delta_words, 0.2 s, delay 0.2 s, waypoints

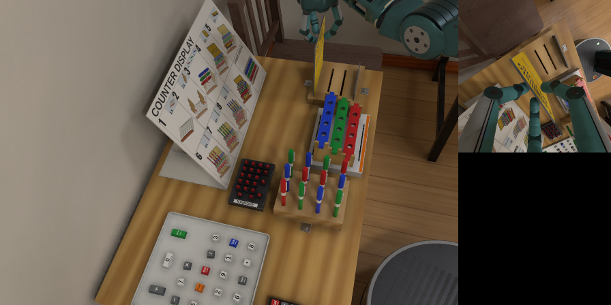R 152 745 877, 8 100 -3, 23 -5 -97, 23, tips 0 -19 152, 18 10 152, -17 10 152. Base. Camera 936, -9 82 57, 99 11 0

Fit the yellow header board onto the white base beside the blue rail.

R left 1 down 1 tipaway 0 close 6t500504499i496498499m504498499 B500500500
